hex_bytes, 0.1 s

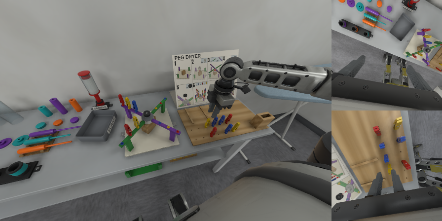R 217 369 356, 0 100 0, 17 0 -99, 24. L -371 51 188, 0 100 0, 91 0 41, 110. Base. Head -24 45. Camera 476, 0 71 71, 100 0 0

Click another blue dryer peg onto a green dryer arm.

87181D8217FD80B7B9C76800800800800800800000800800800800800
